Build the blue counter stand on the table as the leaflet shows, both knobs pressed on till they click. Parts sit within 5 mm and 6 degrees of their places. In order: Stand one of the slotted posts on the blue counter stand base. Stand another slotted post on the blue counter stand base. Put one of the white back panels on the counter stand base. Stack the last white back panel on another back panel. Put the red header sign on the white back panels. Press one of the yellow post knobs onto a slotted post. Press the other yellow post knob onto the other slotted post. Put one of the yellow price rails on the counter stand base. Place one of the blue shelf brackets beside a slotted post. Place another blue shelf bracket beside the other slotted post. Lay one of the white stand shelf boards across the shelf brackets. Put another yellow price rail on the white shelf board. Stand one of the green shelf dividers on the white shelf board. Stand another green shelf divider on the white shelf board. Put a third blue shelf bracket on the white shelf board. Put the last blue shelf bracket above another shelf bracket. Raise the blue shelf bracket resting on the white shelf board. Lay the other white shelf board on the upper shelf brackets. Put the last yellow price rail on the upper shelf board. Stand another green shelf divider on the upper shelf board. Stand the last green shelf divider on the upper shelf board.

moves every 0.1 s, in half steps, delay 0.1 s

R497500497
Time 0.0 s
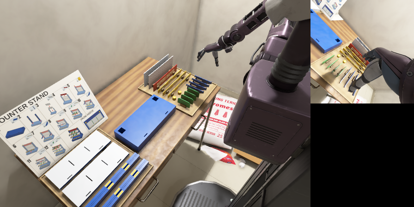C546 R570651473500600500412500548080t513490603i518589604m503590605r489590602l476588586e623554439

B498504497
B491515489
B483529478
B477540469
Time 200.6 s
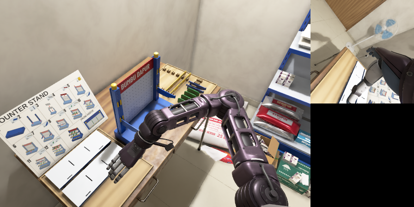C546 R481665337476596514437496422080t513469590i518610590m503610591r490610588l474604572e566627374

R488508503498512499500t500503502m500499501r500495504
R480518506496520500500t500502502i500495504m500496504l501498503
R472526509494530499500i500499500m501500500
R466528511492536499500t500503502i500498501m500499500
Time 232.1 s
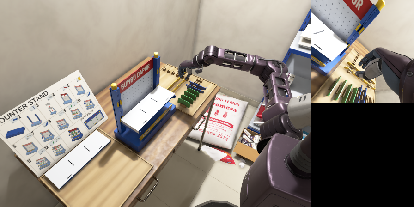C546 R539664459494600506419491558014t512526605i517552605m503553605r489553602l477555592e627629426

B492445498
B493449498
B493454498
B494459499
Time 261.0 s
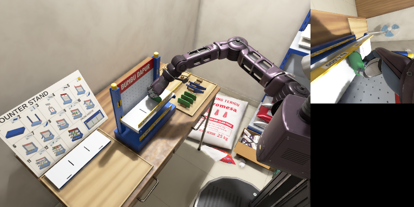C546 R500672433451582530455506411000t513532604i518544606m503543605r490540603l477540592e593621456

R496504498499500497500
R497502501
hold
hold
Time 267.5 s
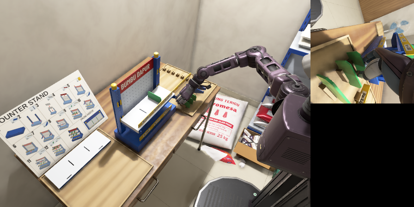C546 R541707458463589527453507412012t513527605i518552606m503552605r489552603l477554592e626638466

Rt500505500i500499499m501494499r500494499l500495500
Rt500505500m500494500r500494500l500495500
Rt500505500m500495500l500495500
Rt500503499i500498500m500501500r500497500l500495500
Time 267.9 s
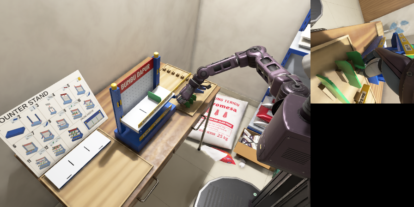C546 R541707458463589527453507412001t513532605i518548605m503545605r489544602l477548592e626638466

Rt501506497i500496499m500500498l500497500
hold
Rt501508498i500495499m500498499r501498499l500498500
hold
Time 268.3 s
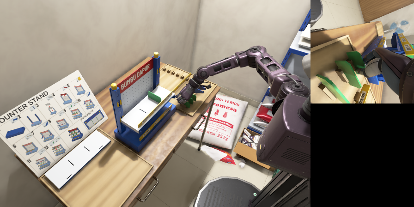C546 R541707458463589527453507412001t513533604i518547605m503545604r489542603l477543592e626638466

Rt500507498
Rr500498499
Rt501509497i499495499
R501494498t501512496i499494498m501498500
R500486500
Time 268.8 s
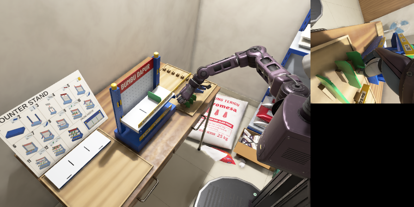C546 R541707458463589527453507412000t513533605i518546606m503544605r489542603l476541592e626638466

R498474499i500493497m500497499
R499460497r501497499
R499444493e510474502
R498426490e512468503
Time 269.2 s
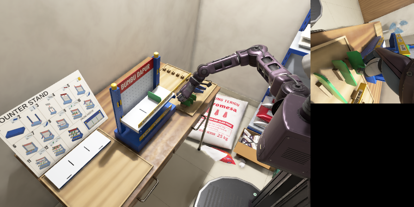C546 R541702458464589527453507412000t513534605i518546606m503544605r489542602l476541592e627636466

R493410486502498501500e513464499
R486398483504498502500e504466500
R473394477505498502500e490460498
R460398471507500503500
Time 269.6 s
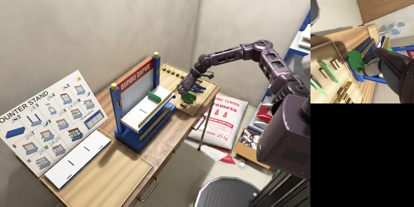C546 R539685456463588528453508412000t513534605i518546606m503544605r490541602l476541592e629629466

R447408467508500506500
R437416465508498506500
R427428463506498505500
R419436457508498506500t500511496r500499500
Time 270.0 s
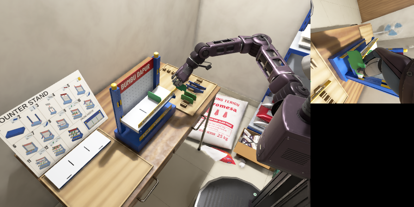C546 R529666450460586532454511412000t513534605i518546606m503544605r490541602l476541592e621621465

R413448450508500506500
R411458444508500506500e416464467
R411472440510498507500e415468460
R413486435510498507500e417478456
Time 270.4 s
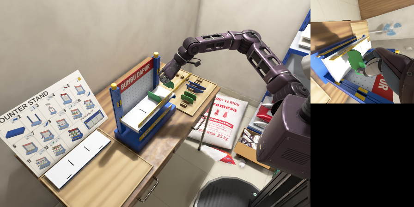C546 R512655441457582536454514413000t513534605i518546606m503544605r490542603l476541592e604614459

R418500428510498507500e418488452
R425514422508498506500e422494449
R435532420508498506500e429500448
R445542423508500506500
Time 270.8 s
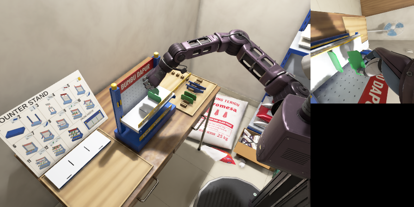C546 R496654429453578541454518413000t513534605i518546606m503544605r490542603l476541592e587611449

R465544441
R481540459503500503500
R494532480
R500518491
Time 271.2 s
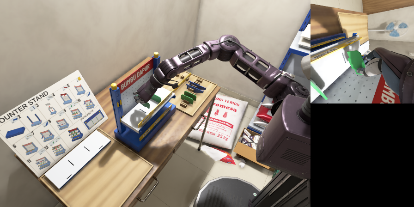C546 R486663415451575544454521414000t513534605i518546606m503544605r490542603l476541592e577613441

R502510496
R501508498
Rt499511496r500498499
hold
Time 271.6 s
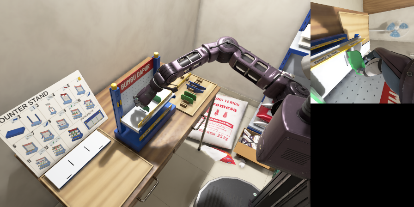C546 R486666414451575544454520414000t513534605i518546606m503544605r490542603l476541592e576614441

hold
R502508501502496501500
R498516504502492501500
R498516504502494501500
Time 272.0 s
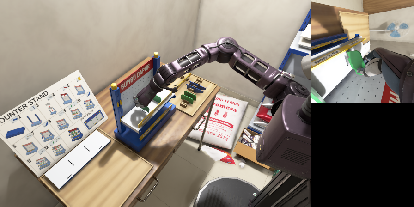C546 R486667415450575544455521413000t513534605i518546606m503544605r489541603l476541592e576615441

R499510497
hold
R499502493
R497502492
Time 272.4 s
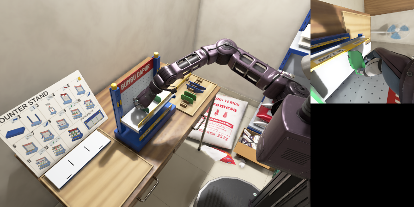C546 R485669415449574543457521412000t513534605i518546605m503544605r489541603l476541592e576617442

R497504492
R497502492
R496502494
R498500495500500500500
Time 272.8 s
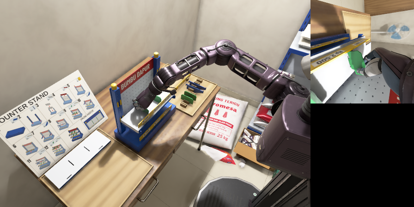C546 R485670414449574543457521412000t513534605i518546605m503544605r489542603l476541592e575617441

R502500496498500499500
R504500500495500496500
R507502503492500494500
hold
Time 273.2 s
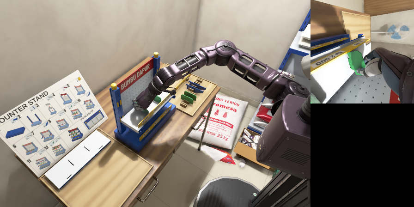C546 R485671414450576542457520412000t513533605i518545605m503544605r489542603l476541592e575618441

hold
hold
R504502500487502505500
R510504502474502510500
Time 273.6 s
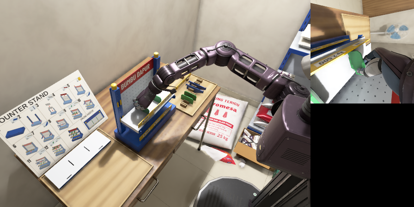C546 R485671414451577540457519411000t513534605i518546605m503544605r489541603l476541592e575619442

R508506506470502504500
R502510505475502493500
R495508502484502491500
R496506500494500493500
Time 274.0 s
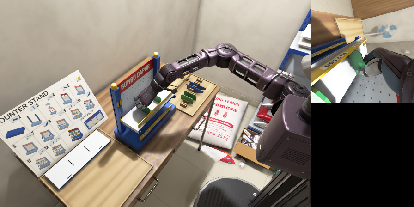C546 R486672415450583526456502410000t512534605i518546605m503544605r489542603l476541592e578625446

R497502501
R497502501
Rt500510496i499493497
hold
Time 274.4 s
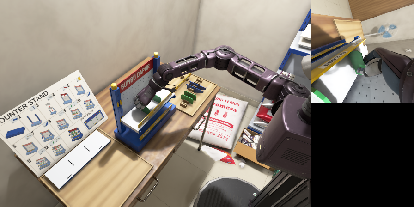C546 R486673416453585524456501410000t512534605i518546605m503544605r489542603l476541592e577626445

hold
Rt500505498i500497499m500499499r500499500
Rt500500501i501500500m500500501r500501500
Rt500498500i500502500m500502500r500503500l500502500
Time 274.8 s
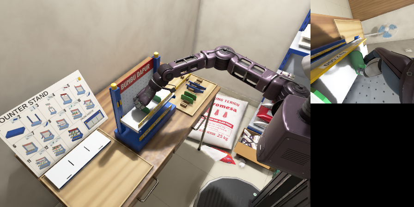C546 R486673416453585524456501410000t512533604i517545605m503544605r489542603l476541592e577626445

Rt500496500i500504500m500505500r500505500l500505500
Rt500493499i500507500m500508500r500511500l500513500
Rm500507500
Rt500497500i500503500r500506499l500507500
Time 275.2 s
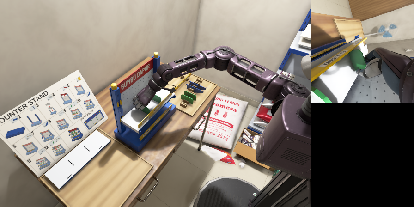C546 R485673416453585524456501410007t513529605i518550605m503549605r489547603l476547592e577627445

Rl500503500
hold
R501498498
R501494498e498494499
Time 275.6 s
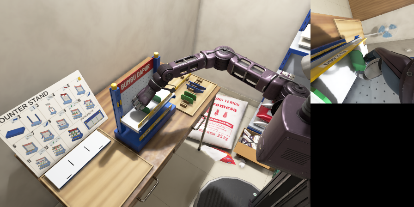C546 R485673416453585524456501410014t513526605i518553605m503553605r489553602l476555592e577627445

R501490498e501486498
R499482497e501486498
R502472496
R502466496
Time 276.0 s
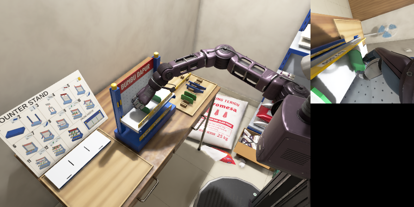C546 R485672416453585524456501410014t513526605i518553605m503553605r489553602l476555592e577625445

R502468496
R501474498
R499482497
R501492498
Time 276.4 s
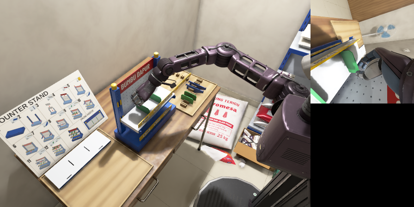C546 R485666416453585524456501410014t513526605i518553605m503553605r489553602l476555592e578622445

hold
hold
hold
R515484507499500497500
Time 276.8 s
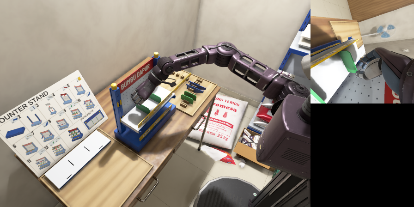C546 R485665416453585524456501410014t513526605i518553605m503553605r489553602l476555592e578622445

R531470518498500495500
R553464537497502492500
R572472554496502489500e562484543
R581490567496500489500e573494548
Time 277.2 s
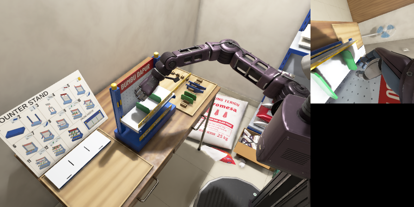C546 R491660420456587523455501411014t513526605i518553605m503553605r489553602l476555592e583619448

R583504573496500489500
R584518575497500492500
R583524575497500492500
R583530575497500492500
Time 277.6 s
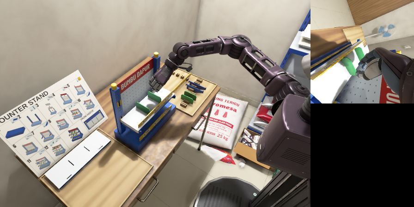C546 R508660435462590521455502411014t513526605i518553605m503553605r489553602l476555592e598620458

R582532572497500492500e576516526
R580536571497502492500
R580536571497502492500
R580540571498500490500
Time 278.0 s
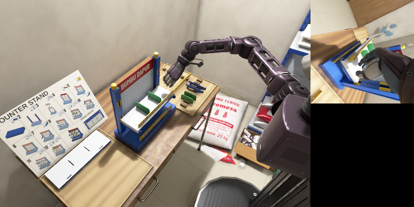C546 R525667450466592519455502411014t513526605i518553605m503553605r489553602l476555592e614625464

R581542569500500491500
R578544566499500493500
R578546566497502492500
R578548566497502492500
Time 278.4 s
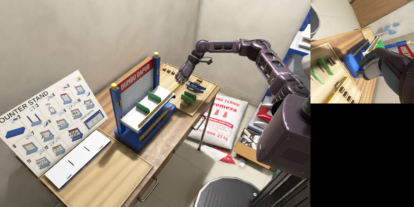C546 R541676465471594518455503411014t513526605i518553605m503553605r489553602l476555592e626630466

R579552564498502490500e539512500
R578556560498500490500e530508501
R574556551497500492500
R556550536497502492500
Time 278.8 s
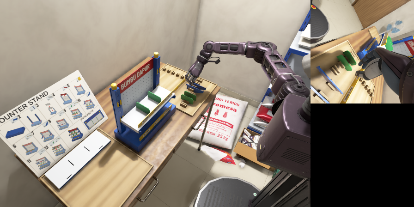C546 R555685477476596516454503411014t513526605i518553605m503553605r489553602l476555592e634633466

R538544522
R518532508500500496500
R506520501
R499510497
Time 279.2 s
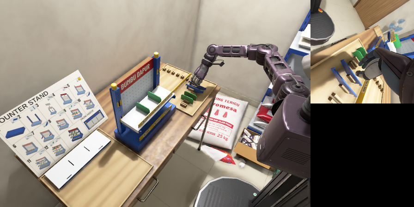C546 R566696484480597514454503411014t513526605i518553605m503553605r489553602l476555592e637635466

R499506497
hold
hold
hold
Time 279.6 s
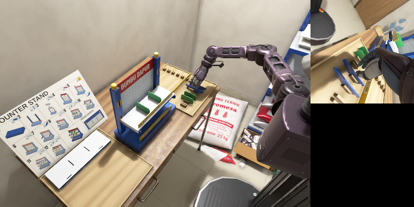C546 R566698484481597514454504411014t513526605i518553605m503553605r489553602l476555592e636636466

hold
R499500497
hold
hold
R499498497
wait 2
R497516501
R495534502
R495538502
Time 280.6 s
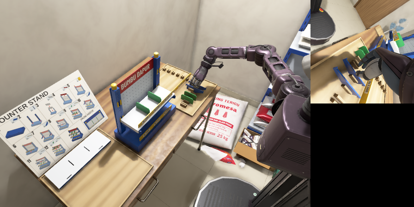C546 R566700484481597514454504411014t513526605i518553605m503553605r489553602l476555592e635636466

R498530499
R501520498
R501516498
R501512498
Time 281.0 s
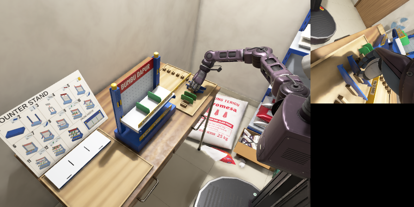C546 R565706484481597514454504411014t513526605i518553605m503553605r489553602l476555592e633639466

R501510498
hold
hold
hold
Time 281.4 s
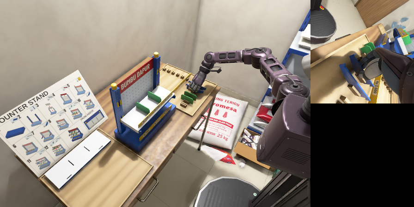C546 R565708485481597514454504411014t513526605i518553605m503553605r489553602l476555592e632640466

Rt500506500i500495500m500495500r500495500l501495500
hold
Rt500506500i500495500m500495500r500495500l500494500
Rt500505500i500495500m500495500r500495500l500495500
Rt500500499i500495500m500495500r500495500l500495500
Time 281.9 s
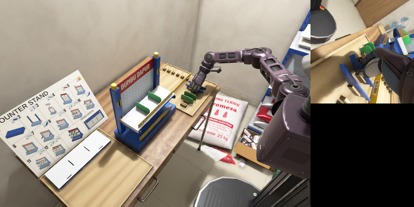C546 R565708485481597514454504411004t513531605i518548605m503548605r489548602l477549592e632640466

Ri500495500m500495500r500495500l500495500
Rt500506498i500498499m501500499r500495500l500496500
Rt501510498
hold
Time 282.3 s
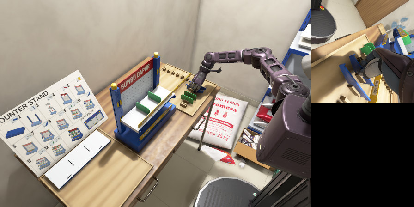C546 R565708484481597514454504411000t513531604i518545606m503544605r489542602l476543592e632640466

Rt500507498i499497498
Rr501498499
Rt500508497i499495498m500499500
R499492497t501509497r501497499
R499484497
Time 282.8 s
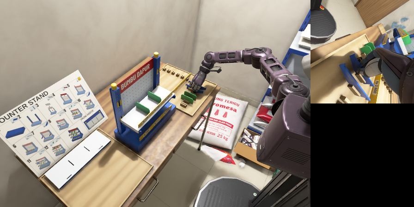C546 R565708485481597514454504411000t513533604i517546605m504545604r489542602l477543592e632640466

R499472497
R498464495
R494462489
R486460478t500509497
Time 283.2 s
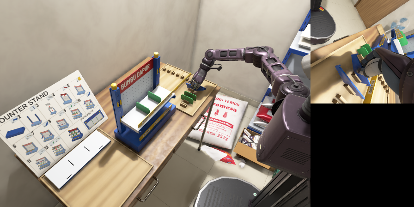C546 R565702484481597514454504411000t513533605i517546605m504545605r489541603l477543592e634638466

R475450462502498501500
R462436448
R455430438e495474502
R449428433499500502500e486474502
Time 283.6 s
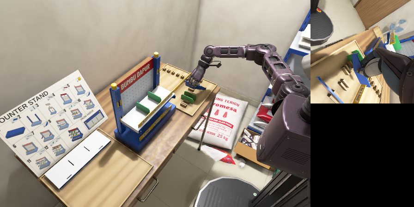C546 R559692476480597515455504411000t513533604i517546605m504545605r489541603l477543592e635635466

R446430430e478474499
R443432428e470476499
R443434428501500503500
R442436425
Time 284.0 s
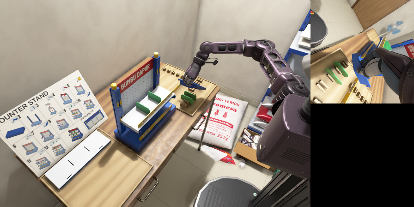C546 R548678462480597515454504411000t513533604i517546605m504545605r489541603l477543592e630630466

R441442423
R439446422
R437448421501498503500e435468488
R434452422e437468485
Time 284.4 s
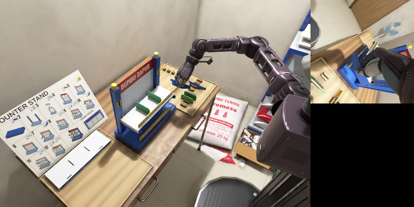C546 R536666447479597515455504411000t513533604i517546605m504545605r489541603l477543592e620625465

R433458419e430470480
R432462417t499508497e428472474
R432468417501500503500e428474470
R432472417e426476464
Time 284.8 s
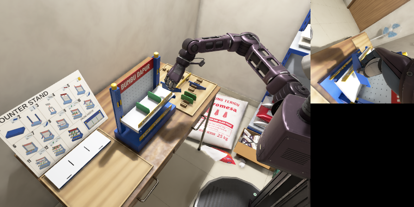C546 R522658431478596516455504411000t513533604i517546605m504545605r489541603l477543592e606618461

R431476414500500504500e426478460
R432480412e425480453
R431484414e425484447
R431488414501500503500e426486440
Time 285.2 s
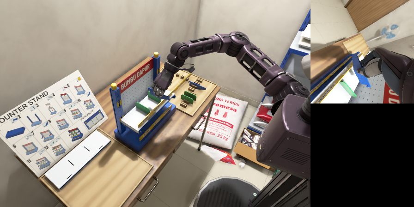C546 R508654414477596516455504411000t513533604i517546605m504545605r489541603l477543592e590614452

R432492412
R432496412501498503500
R434500418
R442502425500500504500
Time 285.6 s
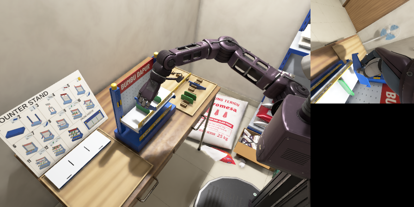C546 R493653397476596516456504410000t513533604i517546605m504545605r489541603l477543592e575612439

R455502445
R470502465e472498459
R482502485e485498476
R487502499
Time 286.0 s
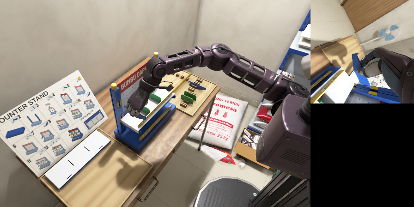C546 R484654387475595516455503411000t513533604i517546605m504545605r489541603l477543592e566613427

R491502505t498508498r500498498
R494502504
hold
hold
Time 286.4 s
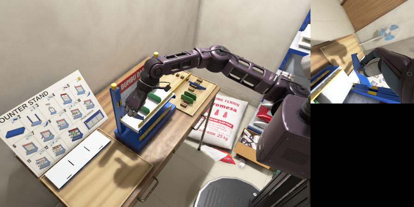C546 R483654388474595516455503411000t512533605i517546605m504545605r489541602l477543592e564614425

hold
Rt499509497m500497499r501500500l500499500
hold
R503498499
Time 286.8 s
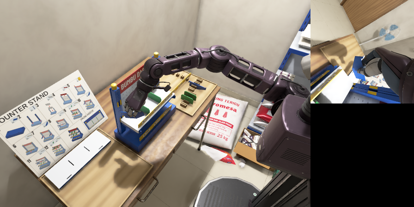C546 R483654388474595516455503411000t511534605i517545605m504546606r490539601l476542592e564614425

hold
Rt501508497m500495498r500501501
hold
hold
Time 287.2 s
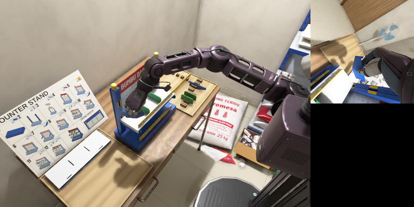C546 R483654388474595516455503411000t511534605i517545605m504546605r490540602l476542592e564614425

R501498498503502503500
R503498497505504509500
R503500497505504513500
R503500497503504512500
